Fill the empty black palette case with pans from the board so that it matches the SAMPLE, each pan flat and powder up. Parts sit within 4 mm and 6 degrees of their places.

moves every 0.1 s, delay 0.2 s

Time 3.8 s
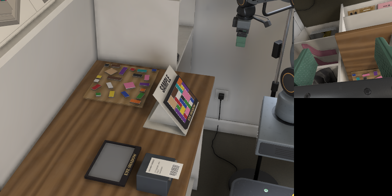C535 R606723675501600499471499404094e640642604

hold
B504500501
B516500502
B531500504
B544500506
B553500508
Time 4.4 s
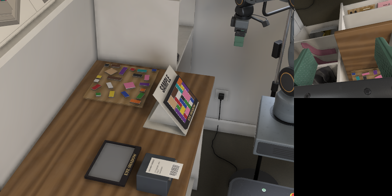C535 R600723676500600499472499404094e634642605

B558501509
B557501509
B552500506
B544500504
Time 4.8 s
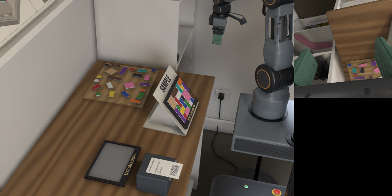C535 R574723681501600499474499403094e611642611

B531500504
B516500503
hold
hold
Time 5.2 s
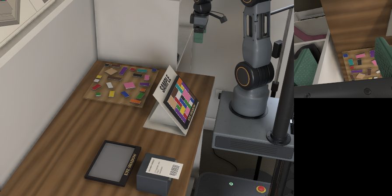C535 R559723684501600499475499403094e597642615

hold
hold
R500501500
R500506500e500507500
R500515500e500515500
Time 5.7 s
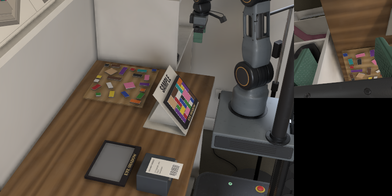C535 R560723684501600499475499403094e597642615

R500522500e500521500
R500524500e500522501
R500522500e500522500
R500515500e501519499
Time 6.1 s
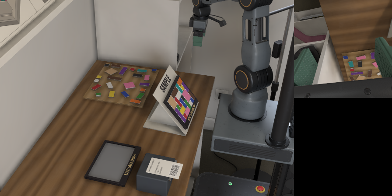C535 R560730684501600499475499403094e597649615

R500506500
hold
hold
hold
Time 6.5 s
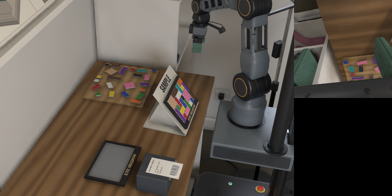C535 R560735684501600499475499403094e597654614

hold
R493502501
R484504502500498500500
R474506503500494499500
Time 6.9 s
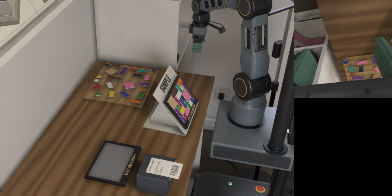C535 R559735684501600499475499403094e597654615

R467508504500490498500
R460510505500483497500
R457510505500476496500
R459509505500473495500
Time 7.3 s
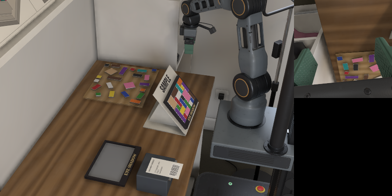C535 R546739686504600499490500400094e590657622

R463509505501472495500
R467508505501472495500
R470507505502472496500
R472506504503472496500
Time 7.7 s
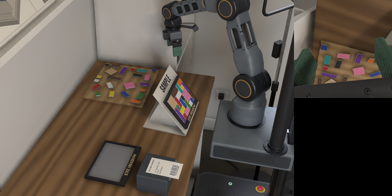C535 R529742688511599503531499405094e578662629

R473506504503472496500
R473506505503472496500
R473506505504472497500
R474506504505472497500
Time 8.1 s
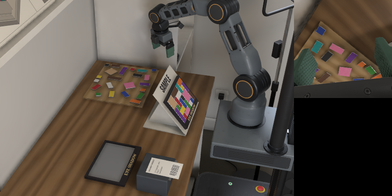C535 R517745690514598512567499426094e570667631

R474506504505472497500
R473506505505472498500
R473505505505472499500
R472505505505472499500
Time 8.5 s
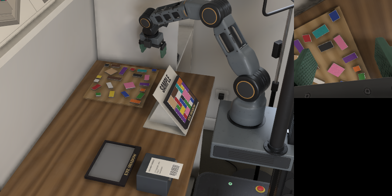C535 R506748692511596524592500460094e564670632

R472506504505472499500
R471506504506472500500
R470505504506471501500
R468506504506472501500
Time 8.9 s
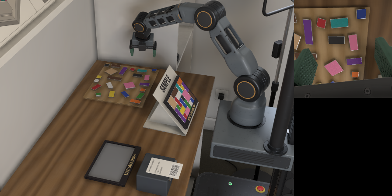C535 R494750694500594533600500501094e560674632

R467507504505472501500
R463507505505472502500
R460508505505472503500
R457509504504474503500
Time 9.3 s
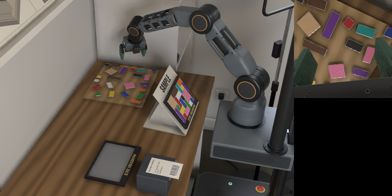C535 R479753696483591537591499542094e555679634

R456509504504478503500
R460508504503484502500
R468507504501491502500
R477505503500496501500
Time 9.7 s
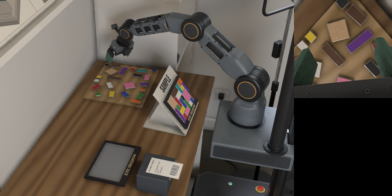C535 R461757697469589534572499569094e547690637

R484503502500498501500
R492501500
hold
R500500500
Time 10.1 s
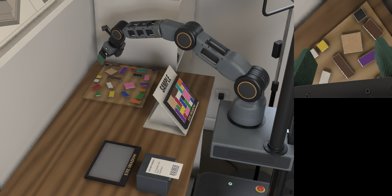C535 R454759698466588532569500572094e542698639

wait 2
R501505502500500500460
R501511504500500500460
R502519507500500500460
R502523509
